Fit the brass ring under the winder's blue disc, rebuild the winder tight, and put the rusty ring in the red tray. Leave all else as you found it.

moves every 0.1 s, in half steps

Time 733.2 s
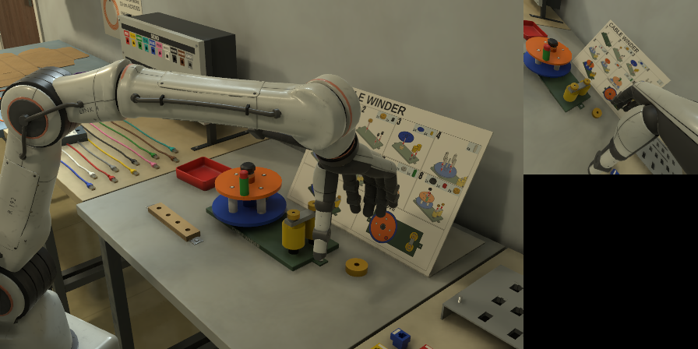C527 R532635470500600499551501586136t521485675i530648677m506649678r482650673l460647646e418574459

R498498500
B495502500
B483507500
B468512500
B459515500
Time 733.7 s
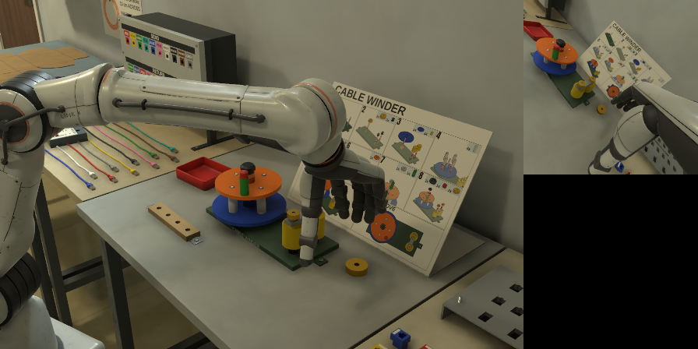C527 R524635464499600499551501586136t521485675i530648677m506649678r482650673l460647646e412574455

B460515500
B469511500
R501502504 B485505500
hold
hold
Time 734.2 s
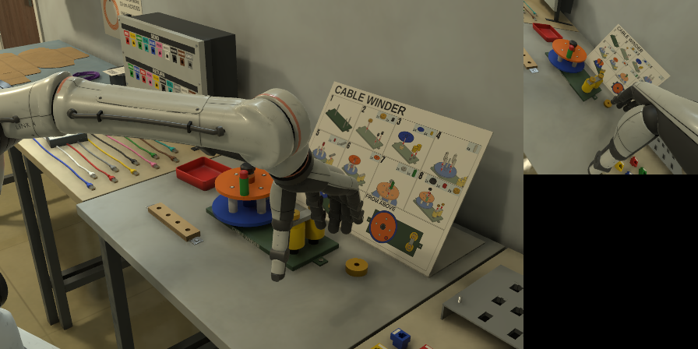C527 R515635457500600500551500586136t521484675i530648677m506649678r482650673l460647646e401574446

hold
hold
hold
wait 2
Rr500499500
Ri501500500m501500500r500478502l501493503
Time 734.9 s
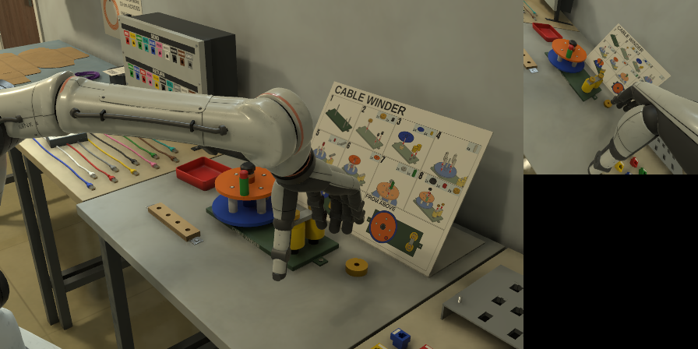C527 R516635457500600500551501586136t521484675i530648677m506649678r482650673l460647646e401574446

Ri503500500m502500500r501439488l503462509
Rm503500500r503412448l509419487
Ri503501500r503432425l509416448
Rr502470437l506449435
Rr501497470l501490454
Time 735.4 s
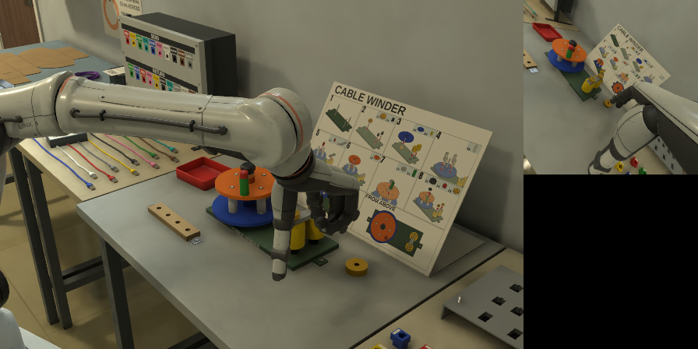C527 R515635457500600500552501586136t521484675i534649677m509649678r485556603l470553605e401574446

Rl501502482
Rt500501501i500498501m500498500r501501497l501502493
R494498515t500507502i500493501m500493500l501500496
R488496532500502500500t500511501i500488501m500488500
R484494547500504500500t500515501i500489500m500488500
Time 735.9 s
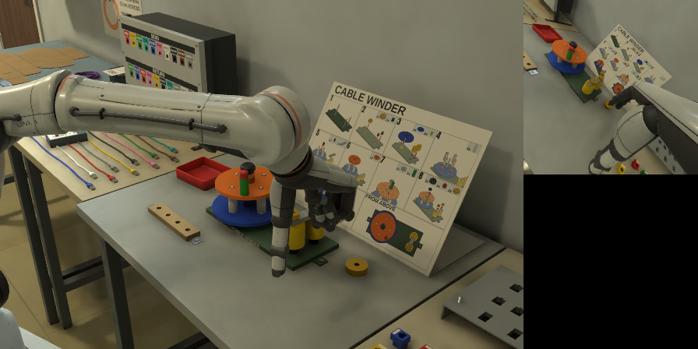C527 R515635460499600500552501585130t522490677i534640679m509642678r486557594l470555585e400573447

R483492553i500490499m500488500
R480492559500504498500t500510500i500490500m500488500
R477492564502504498500t500511500i500489500m500488500
R477492568502504500500t500512500i500488500m500488500
R479494568502504500500t500511500i500489500m500488500
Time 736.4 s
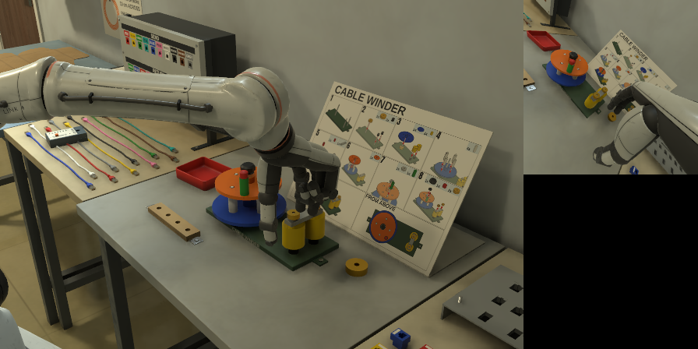C527 R510634476500600500555500583092t522509677i534623678m509623678r486557594l470555585e392571451

R479494568502504498500t500510500i500489500m500488500
R477492568502504498500t500509500i500488500m500488500
R478492570502504500500t500509500i500488500m500488500
R477494568502506500500t500509500i500488500m500488500
R477492568t500510500i500495500m500495500
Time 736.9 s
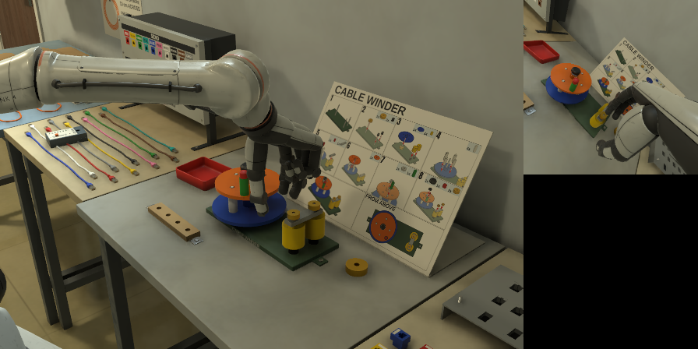C527 R504632495500600500559500581059t522524677i534604678m509604678r486557594l470555585e385569454

R477492566502504498500t500499500
R479494566502504500500t500511498i499493499m500494498r500500497l500500498
R479492568502504500500t500502500i500498500m500498500r499500500l501500500
R479492568502504500500t500505500l501500500
R477492568502504498500t500505500i500498500m500498500r499500500
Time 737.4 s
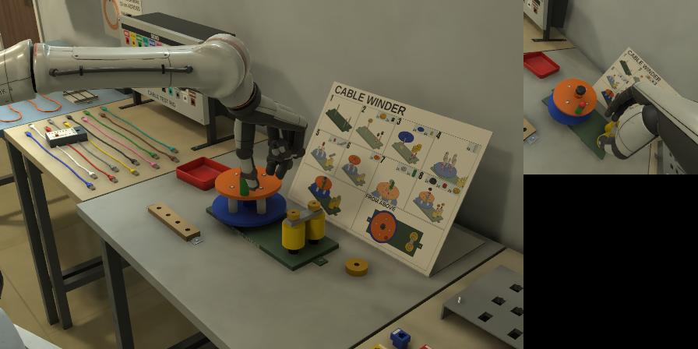C527 R499630515500600501562499578047t521532677i533599678m509600678r486557594l470555584e382569456

R479494566502504498500t500501500i500501500m500501500r500500501
R479494566502504500500
R479492566502504500500
R479492566502504498500
R479492566502504498500
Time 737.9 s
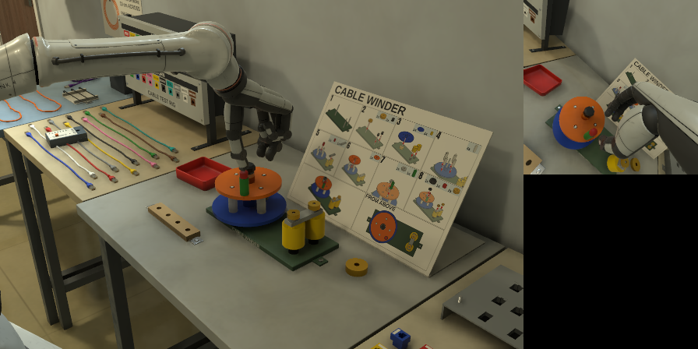C527 R493629533501600501566498575046t521533676i533600678m509600678r486557594l470555585e381569458

R480494559502504500500
R483496553502504500500
R486500542502504500500
R490504532
R493506519
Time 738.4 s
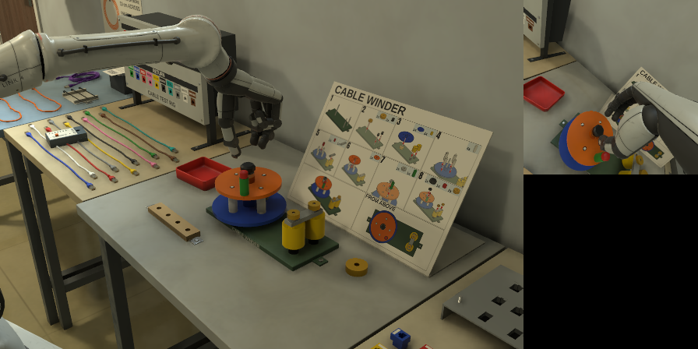C527 R489629547502600502568498573046t521533676i533600678m509600678r486557594l470555585e382569461

R497504508
R498502500
R498500498
hold
hold
hold
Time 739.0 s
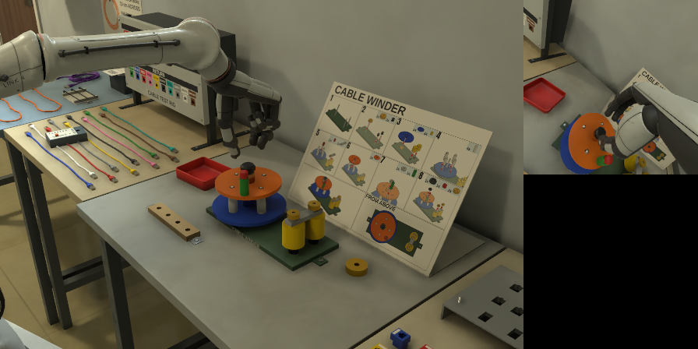C527 R489630548502600502568497573046t521533676i533600678m509600678r486557594l470555585e382569461

hold
R500496498
hold
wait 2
R498502498500520500500
R499506496500540500500
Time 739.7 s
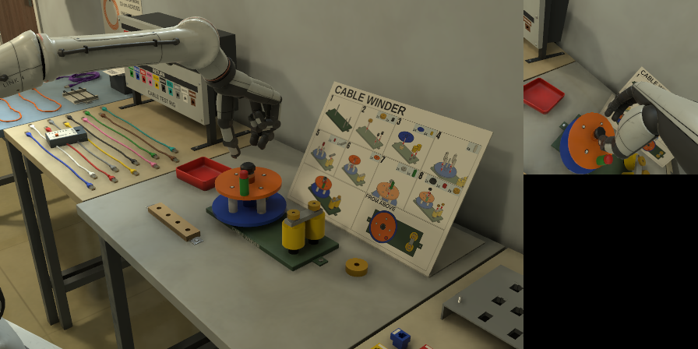C527 R489630548501600502572498569046t521533676i533600678m509600678r486557594l470555585e382569461

R497508496498550500500
R499510496498554500500
R499510496498558498500
R499514496498562498500
R500518498498566498500
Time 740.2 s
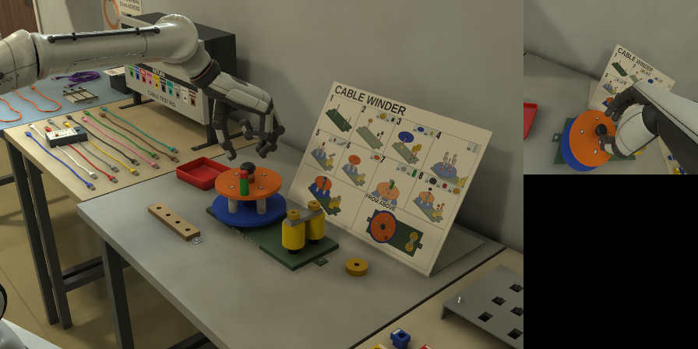C527 R489633547502600501597498523046t521533676i533600678m509600678r486557594l470555585e380569463

R500522500498570498500
R500524500498578500500
R500524500498574500500
R500522500496564501500
R500518500496546501500
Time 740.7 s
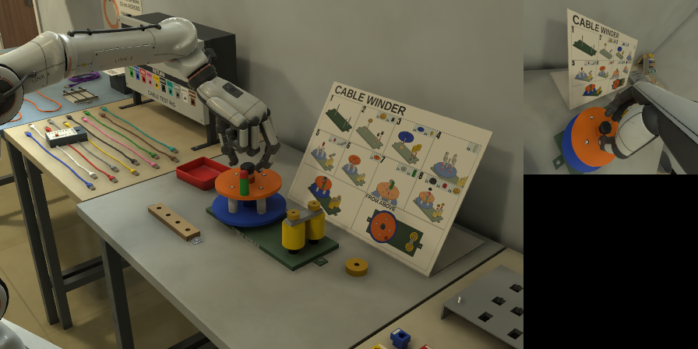C527 R489638547503600500593498463046t521533676i533600678m509600678r486557594l470555585e389573476

R500516500498524500500
hold
hold
hold
R500500498
hold
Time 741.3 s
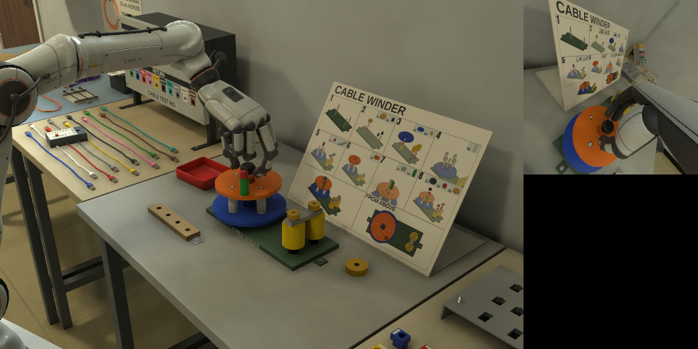C527 R489641547503600499586497448046t521533676i533600678m509600678r486557594l470555585e391575480

hold
Rt500503500i500496500m500497500
Rt500504500i500495500m500496500
Rt500504500i500495500m500496500
Rt500504500i500495500m500496500
Rt500504500i500495500m500496500
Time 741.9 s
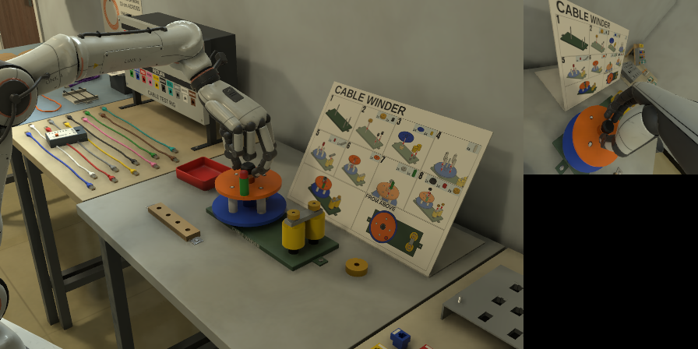C527 R489641547503600499586497448036t522538676i533594678m508595678r486557594l470555585e391575480

Ri500495500m500496500
Rt500504500i500495500m500496500
Rt500504500i500495500m500496500
Rt499500500i500498500m500496500
R498500498500496500500t500499500i500500499m500496500
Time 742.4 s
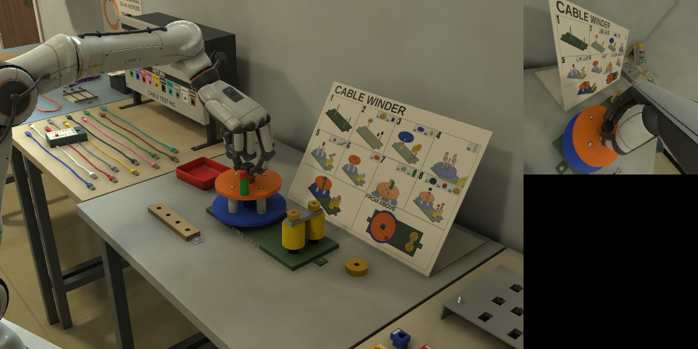C527 R489641547503600499586497449028t521540677i534589679m508589678r486557594l470555585e391575480

R498500498500480500500m501496500
R498498498500460500500t500507499i500495499m500498499r500500499
R497498496500438500500t501520495i499489498m500493497r500500496l500501497
R498498498502422500500t503532490i498483496m499488494l501500496
R500498498502422500500t501534487i497483494m500486493r500500496l501500496
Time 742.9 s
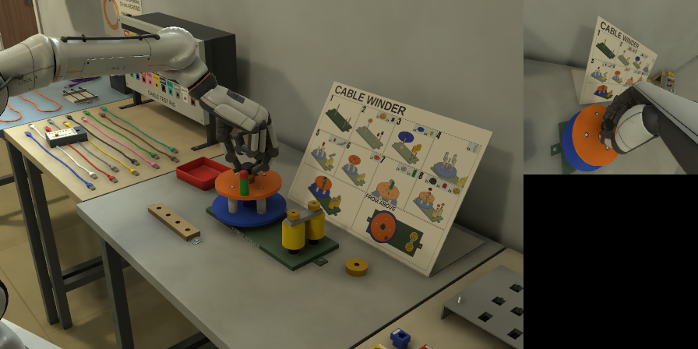C527 R489642547502600498600498498022t527544676i534588678m508586677r486557591l470556581e384571469

R500498498504428499500t498534488i497481494m500485494r500500496l501501496
R498496498504434499500t495533488i497481493r500500496l501501496
R498496498504442499500r500501496
R498498498502446500500r500501496l500501497
R498496498502448500500
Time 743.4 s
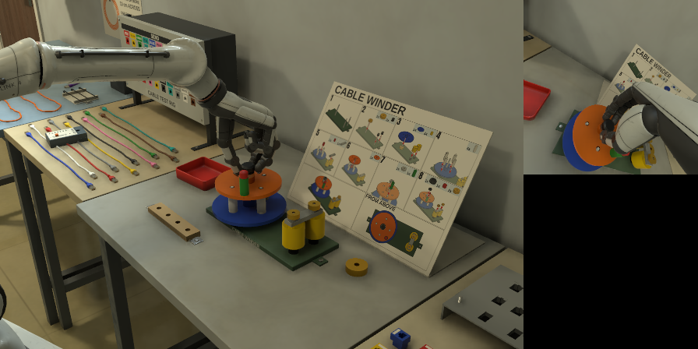C527 R489642547502600500585498553022t522544676i535586678m509588678r486557585l470557576e380569462

R500496498504450499500i496483494r500501496l500501497
R500496498504456501500
R500496498502476502500r499501497l500501497
hold
Rm499483493r499502498
hold
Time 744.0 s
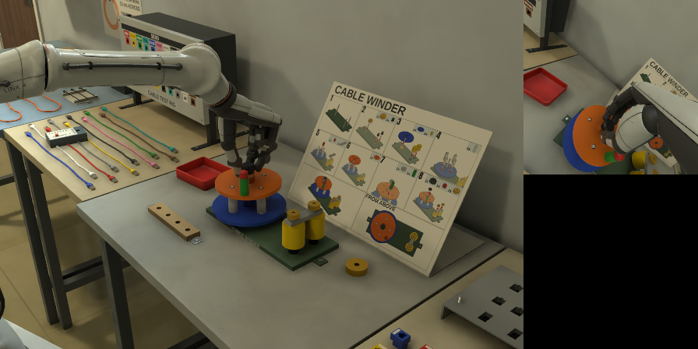C527 R489642547502600501569498572022t522544676i534586678m509588678r486559580l469559572e382569461

hold
R500496498500498500500t501531489i497484494m499484493r500502499
Rt500515496i498492498m500492497r500501500
Rt500499500i499500500m501500500r500499500
Ri500501500m500501500r500499500
Rt500499500i500501500m500502500
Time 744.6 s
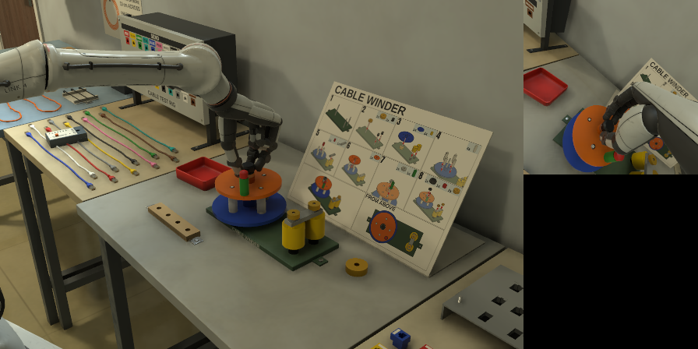C527 R489641547502600501568498573026t522541677i534588678m509589678r486559580l469559572e382569461

R500502500495500507500t500499500i500502500m500502500
R503504504488500512500t500498500i500503500m500503500
R512508512484500514500t499492500i500510500m500508500r500499503l501497503
R523508519486500514500t499491500i499509500m500507500r500498509l501497508
R534504511491500509500t499493499r500500507
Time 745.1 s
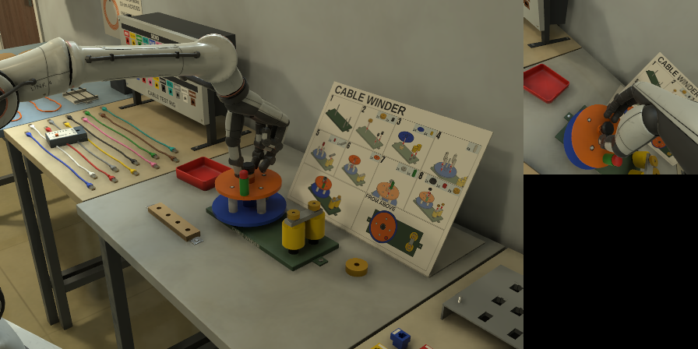C527 R491643549492599491568512572044t522531677i534597678m509597678r486558583l470556575e392572468

R542500500r500499504l500499504
R544500508500500500500t499506499r500500503l500500502
R534498525t499510499l501500502
R512498541t502512499r500500503
R490498546t505513499r500500503l501500503
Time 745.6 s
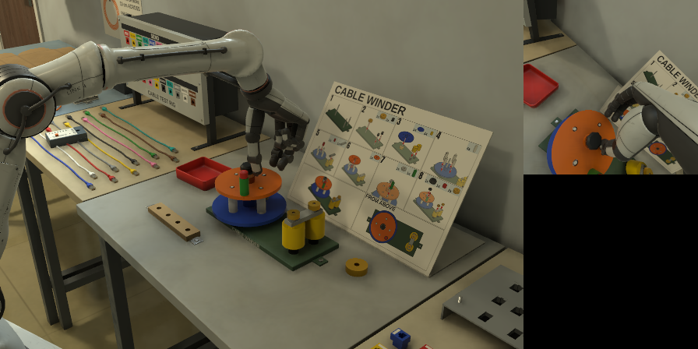C527 R500643553490599489568515572048t514529676i533599678m509598678r486558590l470556581e402577474

R467498537t509510500r500500503
R452500519t510504501l500500503
R450500493t509496502r500499502
R462500471t505491502
R484500456t501488502
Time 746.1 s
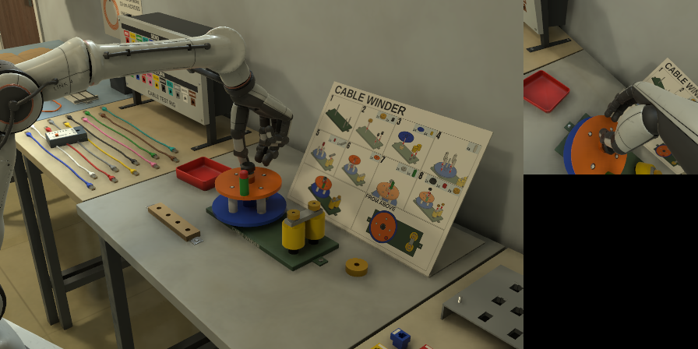C527 R491643556490599490568514572032t529545675i533599678m509598678r486557594l470555585e395574472

R505500453t496487502
R529500462t492488502
R546500479t490494501
R547500503t489502500
R536498525t490511499
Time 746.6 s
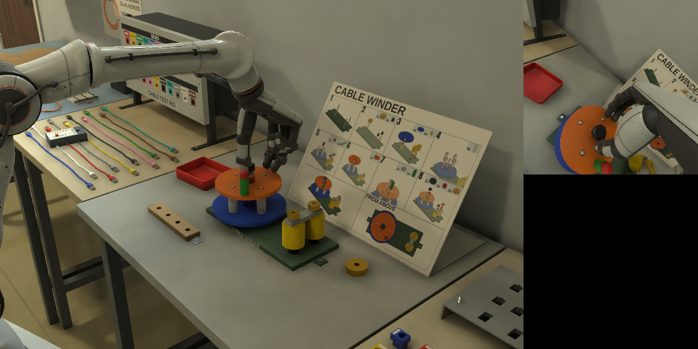C527 R498643549490599490568514572057t521520678i533599678m509598678r486557594l470555585e398575471

R516498540t495515498
R492498546t501516498
R467498537t506513498
R452500519t510507500
R450500493t511499501
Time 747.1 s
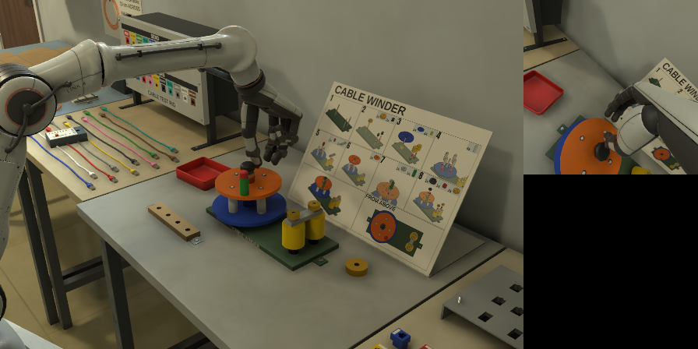C527 R496642558490599489567514572031t515546673i533599678m509598678r486557594l470555585e400576475

R462502471t509491503
R482502456t504485504
R505504451t498482504
R529504460t492482503
R545502475t490489501
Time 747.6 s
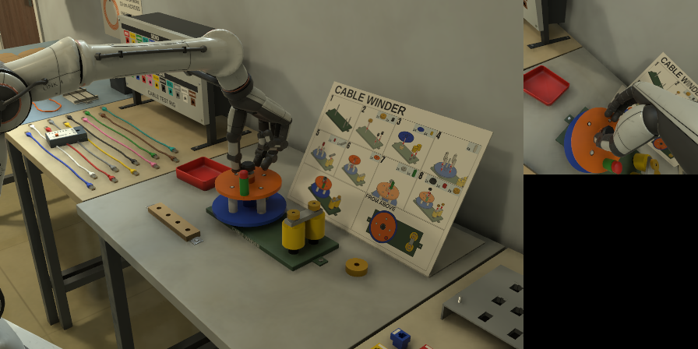C527 R491642551490599490568514572045t533533677i533599678m509598678r486557594l470555585e394573470

R547500503t489500500
R536500527t490508499
R516498540t494513498
R492498546t500516498
R469498535t507514499
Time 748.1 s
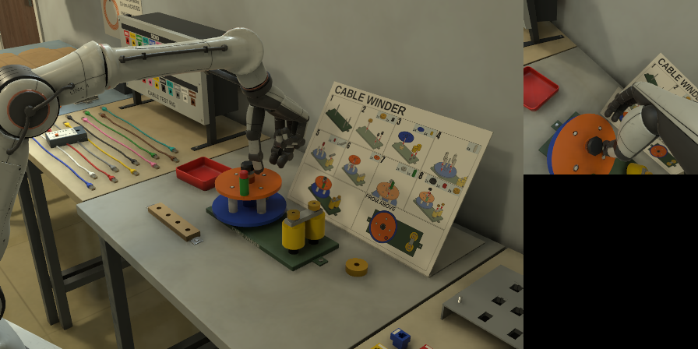C527 R500642555490599489567514572047t509530676i533599678m509598678r486557594l470555585e402577475

R452498519t512509500
R449500495t512500501
R458502472t511492503
R482504456t505485504
R505504451t499482504
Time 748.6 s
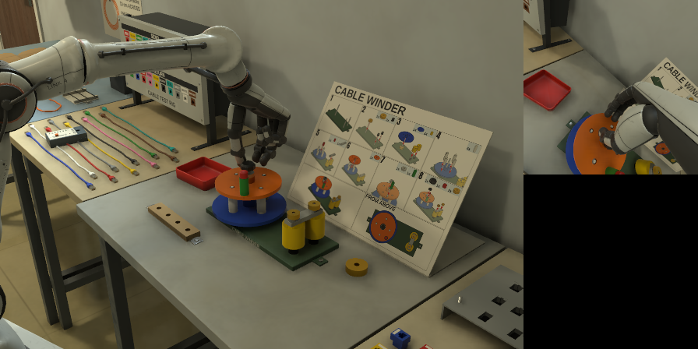C527 R490642554490599490568514572033t531545675i533599678m509598678r486557594l470555585e394573471

R529504460t493484502
R545502475t490491501
R547500503t489500500
R538498527t491508499
R514500542t497510499
